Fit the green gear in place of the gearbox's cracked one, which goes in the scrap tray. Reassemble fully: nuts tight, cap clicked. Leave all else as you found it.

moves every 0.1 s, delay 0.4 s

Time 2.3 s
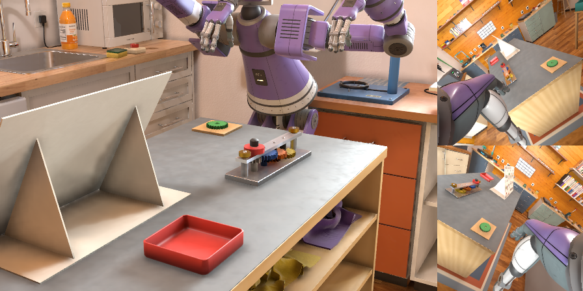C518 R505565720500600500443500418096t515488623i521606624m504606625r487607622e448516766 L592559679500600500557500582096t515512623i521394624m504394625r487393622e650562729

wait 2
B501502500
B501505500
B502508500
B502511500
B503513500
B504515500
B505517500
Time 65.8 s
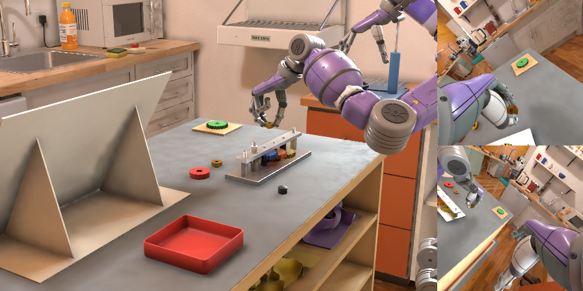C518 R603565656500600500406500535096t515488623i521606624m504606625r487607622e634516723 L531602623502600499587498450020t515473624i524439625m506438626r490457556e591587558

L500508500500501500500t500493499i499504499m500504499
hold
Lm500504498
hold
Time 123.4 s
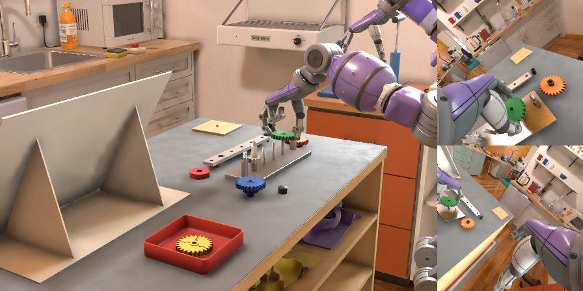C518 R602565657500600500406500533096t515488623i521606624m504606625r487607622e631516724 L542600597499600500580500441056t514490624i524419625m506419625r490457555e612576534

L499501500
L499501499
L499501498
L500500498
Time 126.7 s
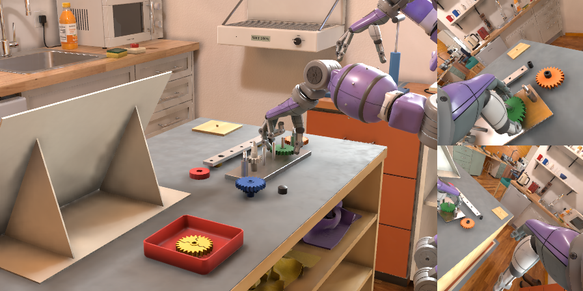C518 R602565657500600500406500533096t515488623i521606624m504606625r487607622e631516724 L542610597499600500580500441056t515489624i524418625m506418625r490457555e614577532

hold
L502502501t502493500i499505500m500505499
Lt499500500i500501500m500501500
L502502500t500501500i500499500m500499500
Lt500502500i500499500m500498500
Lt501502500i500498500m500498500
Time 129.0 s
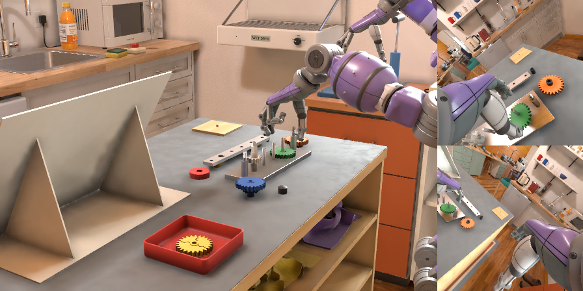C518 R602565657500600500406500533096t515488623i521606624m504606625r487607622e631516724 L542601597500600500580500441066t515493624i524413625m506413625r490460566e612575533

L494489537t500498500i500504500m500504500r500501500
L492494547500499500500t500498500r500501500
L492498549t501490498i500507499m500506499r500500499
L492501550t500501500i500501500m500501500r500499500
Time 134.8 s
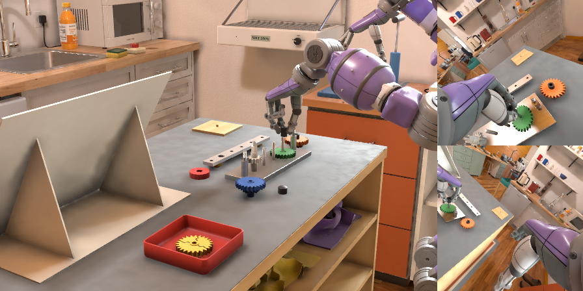C518 R602565657500600500406500533096t515488623i521606624m504606625r487607622e631516724 L542598598500600501581500441008t515467625i524446626m506443625r490459559e611577535

L500500500
L500496500
hold
hold
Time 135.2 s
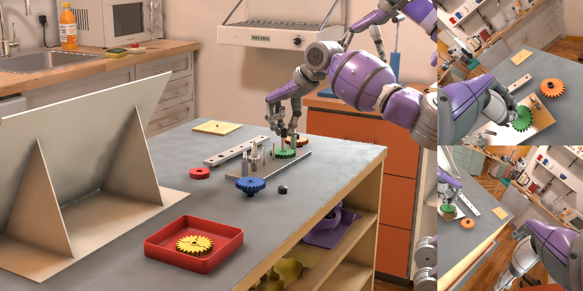C518 R602565657500600500406500533096t515488623i521606624m504606625r487607622e631516724 L542600598500600501581501441008t516467624i524446626m506443625r490459559e612577534

hold
hold
hold
L500501500
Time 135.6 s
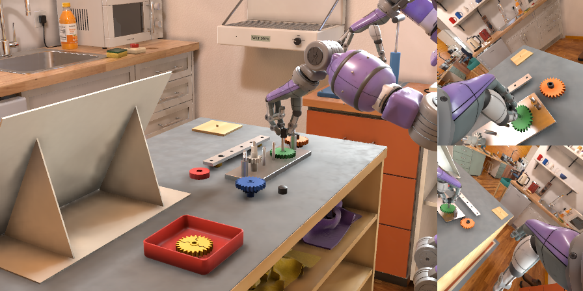C518 R602565657500600500406500533096t515488623i521606624m504606625r487607622e631516724 L542599598500600501581500441008t515467624i524446626m506443625r490459559e611577535

L500501499
L500501499
L501501500
L501502500
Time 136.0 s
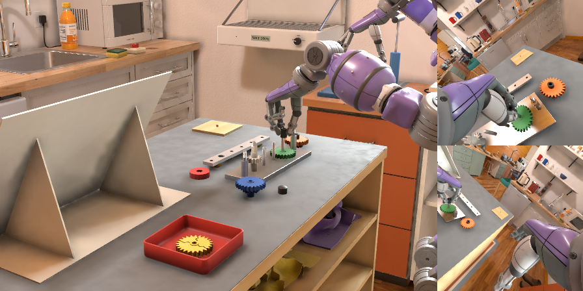C518 R602565657500600500406500533096t515488623i521606624m504606625r487607622e631516724 L542599598500600501581500441008t515467624i524446626m506443625r490459559e611577535

L501502501
L500501501
L499501501t502494498m500502499
Lt502495499r500500501
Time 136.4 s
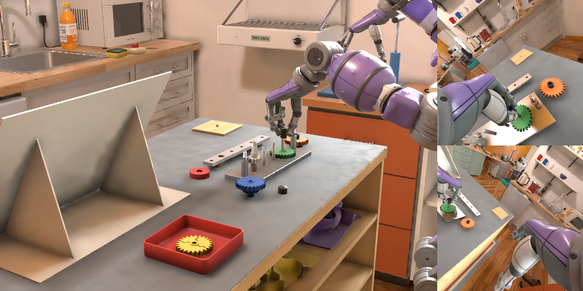C518 R602565657500600500406500533096t515488623i521606624m504606625r487607622e631516724 L542599598500600501581501441008t515467624i524446626m506443625r490459559e612577534

L499500499
L500500499t501495499
L500501499m500502500
L500501499
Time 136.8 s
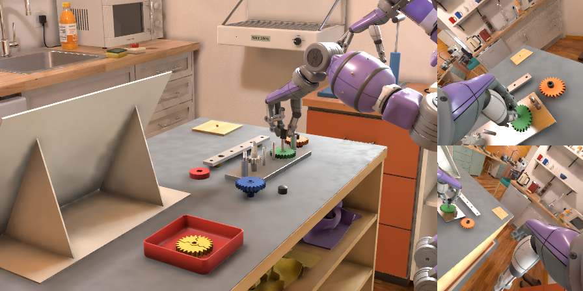C518 R602565657500600500406500533096t515488623i521606624m504606625r487607622e631516724 L542600598500600501581500441008t516467624i524446626m507443625r490459559e611577535

hold
hold
hold
L501501500
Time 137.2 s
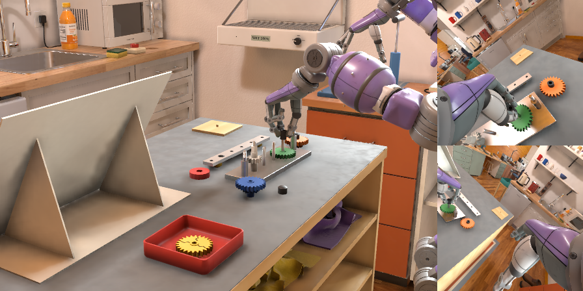C518 R602565657500600500406500533096t515488623i521606624m504606625r487607622e631516724 L541600597500600501581500441008t516467624i524446626m507443626r490459560e612577534

L501502500t501494499
L500503500
L500505500
L500506500
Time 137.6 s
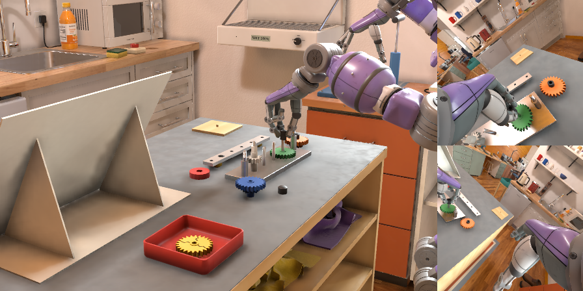C518 R602565657500600500406500533096t515488623i521606624m504606625r487607622e631516724 L541600597500600501581500441008t516467624i524446626m507443626r490459560e612577534

L500506500
L500506500
L501506500
L501506500t502494498m499503498
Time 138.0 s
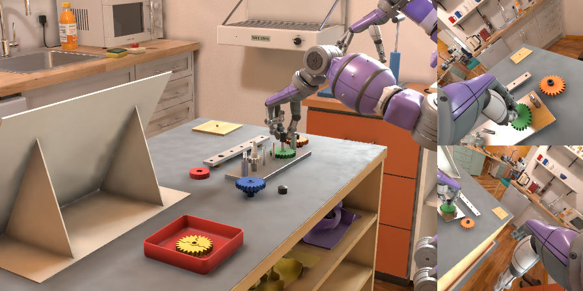C518 R602565657500600500406500533096t515488623i521606624m504606625r487607622e631516724 L541602597500600501581500441008t515467625i524446626m507443626r490459560e612577534

L500506500i499504498m499504498
L500506500r500500499
L500505500
L500504500
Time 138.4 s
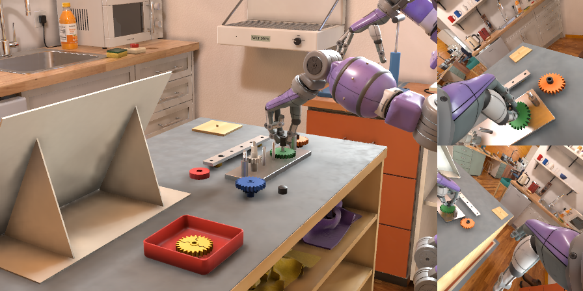C518 R602565657500600500406500533096t515488623i521606624m504606625r487607622e631516724 L541604597500600501581500441008t515466625i524446626m506442626r490459560e613577534

L500503500
hold
hold
hold
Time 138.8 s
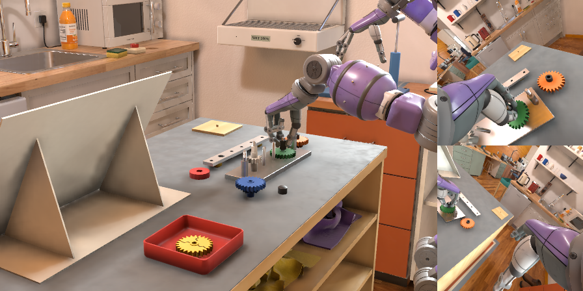C518 R602565657500600500406500533096t515488623i521606624m504606625r487607622e631516724 L541607597500600501581500441007t515467624i524445626m506443626r490459559e613578533

L500501500t501497499i499502499m500501499
Lt499500500i500501500m500501500
Lt500501500i500499500m500499500
Lt500502500i500498500m500498500
Lt501502500i500497500m500497500
Lt501503500i500497500m500497500
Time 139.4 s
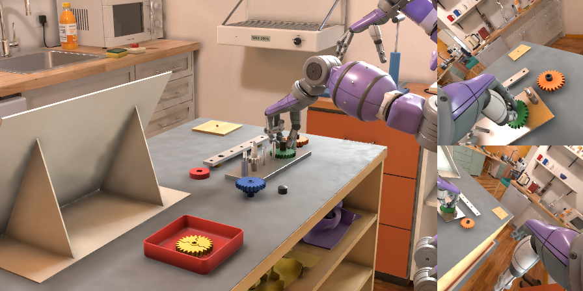C518 R602565657500600500406500533096t515488623i521606624m504606625r487607622e631516724 L541607597500600501581500441008t515467624i524445626m506443625r490459559e614578533

L500497500t500508500i500489500m500491500r500501503
L500492500t500513500i500484500m500487500r500501505
L500485500t499516500i500481500m500483500r500501505
L501479502t500517500i499482500m500483500r500500504
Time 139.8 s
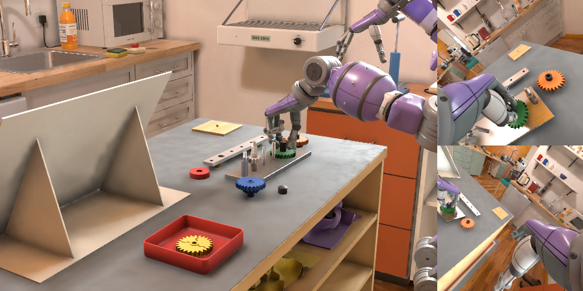C518 R602565657500600500406500533096t515488623i521606624m504606625r487607622e631516724 L541607597500600501581500441013t515469624i524443626m506440626r490459559e614578533

L505474512t500518500i499482500m500482500
L511473524t500518500i500483500m500482500
L516482537499499500500t500514500i500486500m500486500r500500501
L520494546t500506499
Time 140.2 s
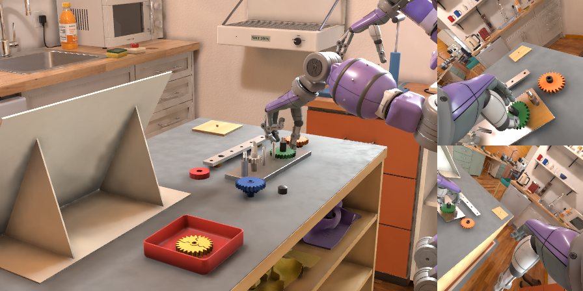C518 R602565657500600500406500533096t515488623i521606624m504606625r487607622e631516724 L541603597500600501581500441044t515484624i524424626m506424626r490460564e612577534

L521506549
L519514543t500499500
L512520528
L506521513500499500500
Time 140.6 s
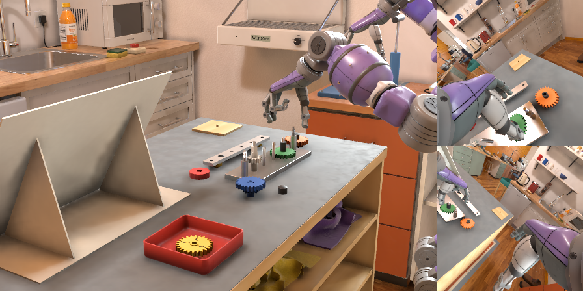C518 R602565657500600500406500533096t515488623i521606624m504606625r487607622e631516724 L547594609500600500581500442086t515504625i524404626m506404626r490460566e603581542

L502516504
L501509501
L500504501
L500502500
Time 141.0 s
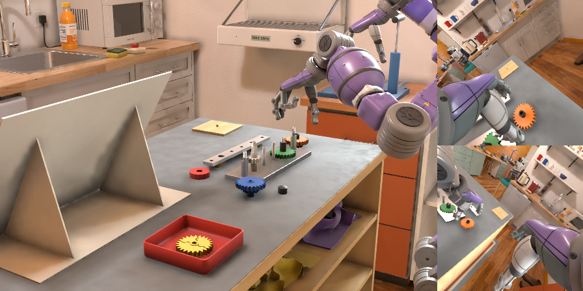C518 R602565657500600500406500533096t515488623i521606624m504606625r487607622e631516724 L554600625500600500581500442087t515504624i524402626m506402626r490460566e599587549

hold
hold
hold
L499506500t500495500i500503500m500504500
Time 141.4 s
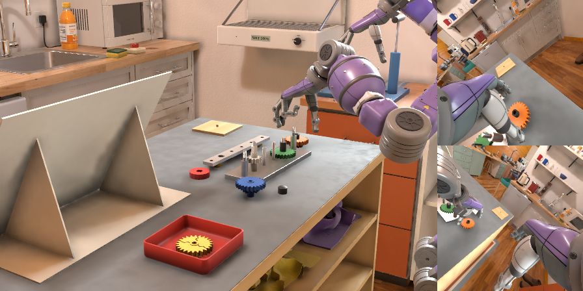C518 R602565657500600500406500533096t515488623i521606624m504606625r487607622e631516724 L554604625500600500582500443087t515504624i524402626m506402626r490460566e600588549

L498512499
L498514499i500503500
L498514499t500496500i500503500m500504500
L499512499t500496500m500504500
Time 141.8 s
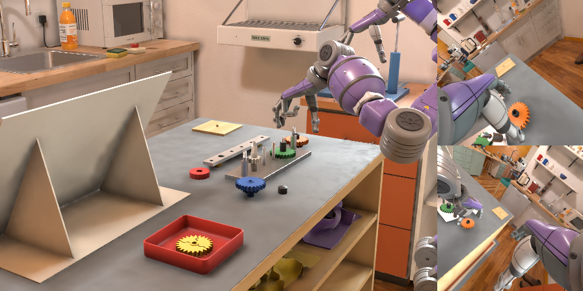C518 R602565657500600500406500533096t515488623i521606624m504606625r487607622e631516724 L554605625500600500582500443085t515503625i524403626m506403626r490460566e600589549

L499509499t500496500i500503500m500504500
L499506500t500496500m501505500
L500503500t500496500i500503500
Lt500496500m500505500
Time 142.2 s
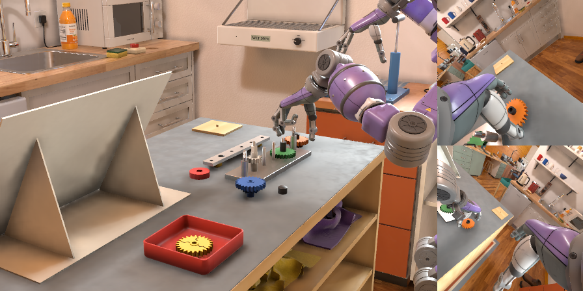C518 R602565657500600500406500533096t515488623i521606624m504606625r487607622e631516724 L553611625500600500582500442074t515497625i524407626m506409626r490460566e602590547

L500500500t500496500i500503500m500505500
Lt500496500m500505500
Lt500501500i500503500m500506500
Lm500500499
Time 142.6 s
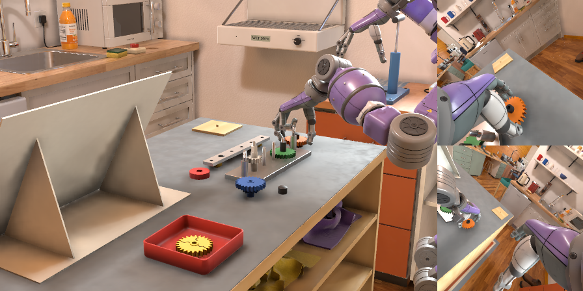C518 R602565657500600500406500533096t515488623i521606624m504606625r487607622e631516724 L553612625500600500582500443066t515492625i524410626m507414626r490460566e603591547

Li500503499
hold
Li500504500
Li500506500
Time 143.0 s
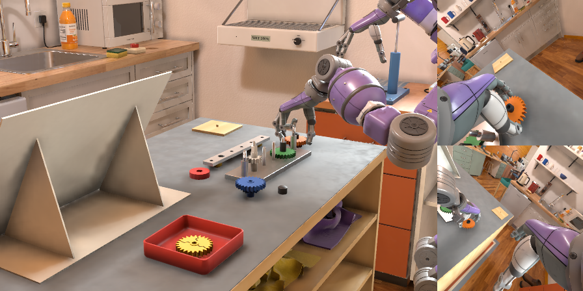C518 R602565657500600500406500533096t515488623i521606624m504606625r487607622e631516724 L553612625500600500582500443062t515493625i523413626m506418626r490460566e603591547

hold
Lt500497500i500501500m500501500
Lt500490500i500501500m500504500r500500498
Lt501484499i500504500m500506499r500500497
Lt501485499i499507500m500506499
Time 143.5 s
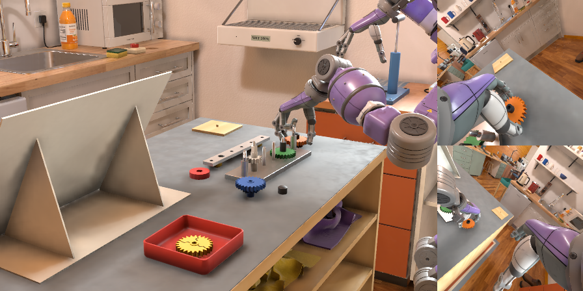C518 R602565657500600500406500533096t515488623i521606624m504606625r487607622e631516724 L553612625500600500582500443061t515494624i524418625m506416625r490460566e603591547

Lt501485499i499509500m500508499r500500497
Li499510499m500509499r500500497
hold
L500498500m500508499r500500497
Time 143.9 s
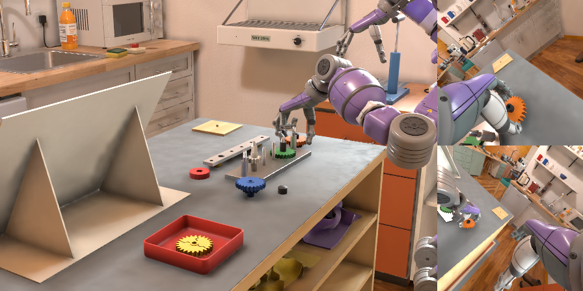C518 R602565657500600500406500533096t515488623i521606624m504606625r487607622e631516724 L553612625500600500582500443057t515490624i524417625m506417625r490460563e603591547

L500493500
L500486500i499507500m500507499r500499497
L500477499500499500500
L498466496500498500500
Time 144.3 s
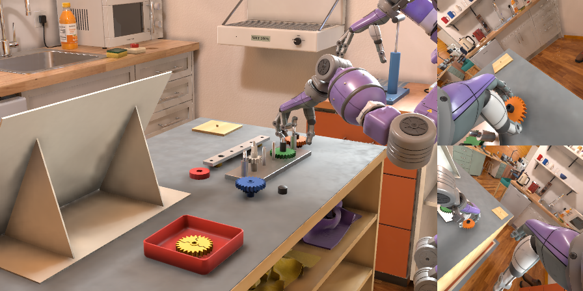C518 R602565657500600500406500533096t515488623i521606624m504606625r487607622e631516724 L553612625500600500582500443057t515490625i524419625m506419625r490460560e603591547

L495459491500498500500i499508499r500499499
L491460482500497500500
L487469473500497500500
L482482463500497500500r499499499
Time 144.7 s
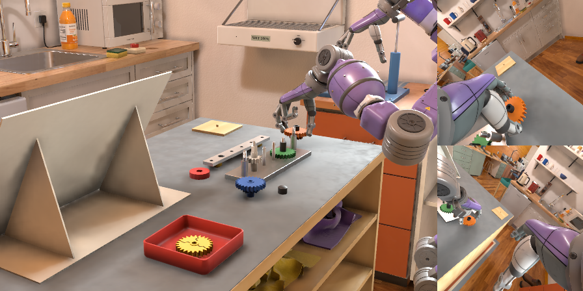C518 R602565657500600500406500533096t515488623i521606624m504606625r487607622e631516724 L553602624500600500583500444057t515490625i524419626m506419625r490459557e600588549

L479494457500497500500
L478499455500497500500
L479501457499497500500
L480505459499497500500
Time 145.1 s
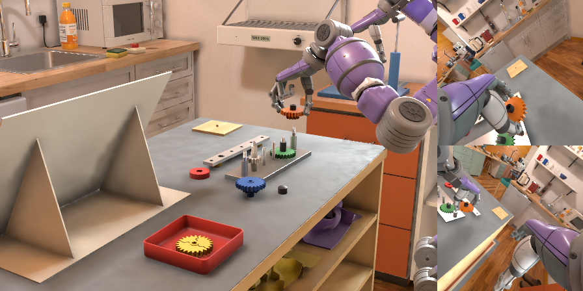C518 R602565657500600500406500533096t515488623i521606624m504606625r487607622e631516724 L547589613500600500585500447057t515490625i524419625m506419625r490458556e600581545

L483510465
L489515478500498501500
L495516490
L499511497
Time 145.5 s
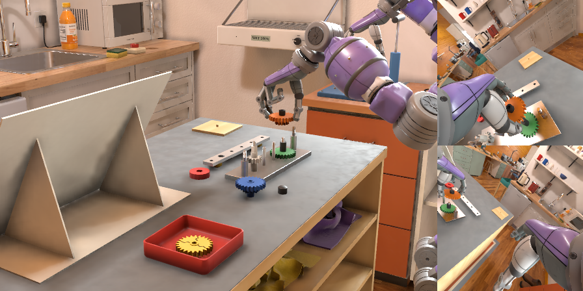C518 R602565657500600500406500533096t515488623i521606624m504606625r487607622e631516724 L538590594500600500587500451057t515490625i524419625m506419625r489457556e607577538

L500505500
L500501500
L500501500
hold
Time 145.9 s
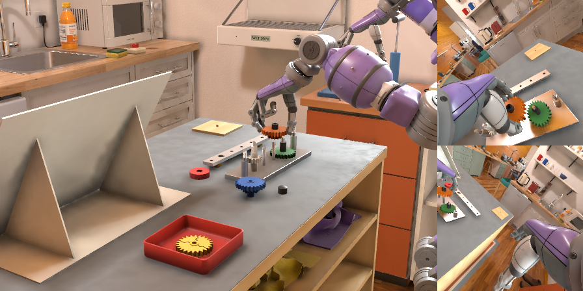C518 R602565657500600500406500533096t515488623i521606624m504606625r487607622e631516724 L535596588499600500588500452057t515490625i524419625m506419625r489457556e611576535

hold
hold
L500501500500499500500
L500502500
L500503500
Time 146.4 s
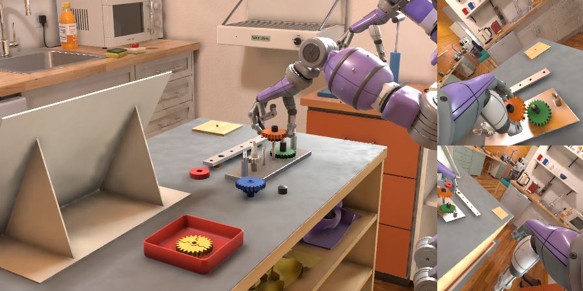C518 R602565657500600500406500533096t515488623i521606624m504606625r487607622e631516724 L535596588499600500588501453057t515490625i524419625m506419625r489457556e611576535

L500503500e502497498
L500503500501500500500
L500504500
L500500500500500500500
hold
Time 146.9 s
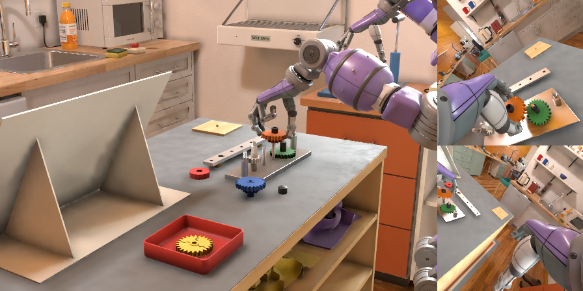C518 R602565657500600500406500533096t515488623i521606624m504606625r487607622e631516724 L535597588499600500588501453057t515490625i524419625m506419625r489457556e611576534

hold
hold
hold
hold
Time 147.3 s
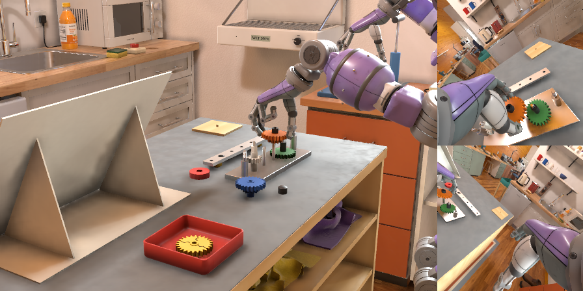C518 R602565657500600500406500533096t515488623i521606624m504606625r487607622e631516724 L535597588499600500588501453057t515491625i524419625m506419625r489457556e612575534

hold
L499500500
L499501499
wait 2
L501501500
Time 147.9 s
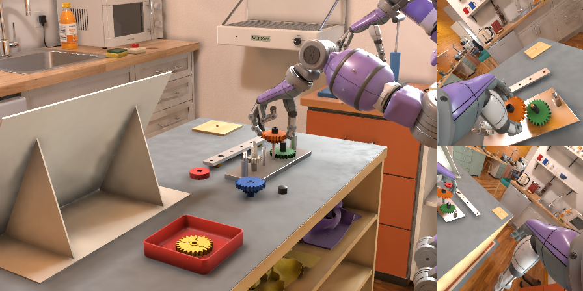C518 R602565657500600500406500533096t515488623i521606624m504606625r487607622e631516724 L535597588499600500588501453057t515490625i524419625m506419625r489457556e611576534

L501501501
hold
L499500501
hold
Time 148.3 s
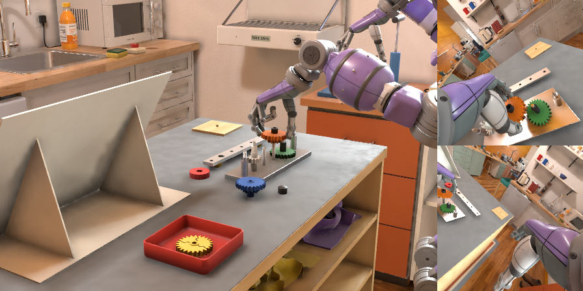C518 R602565657500600500406500533096t515488623i521606624m504606625r487607622e631516724 L535597588499600500588501453057t515490625i524419625m506419625r489457556e612575534

L498501500
L499501499
L500501498
hold
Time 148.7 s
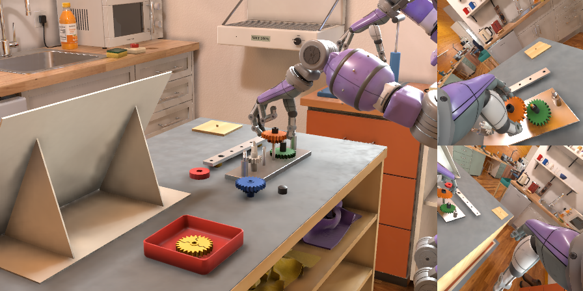C518 R602565657500600500406500533096t515488623i521606624m504606625r487607622e631516724 L535597588499600500588501453057t515490625i524419625m506419625r489457556e611576534

hold
hold
hold
hold
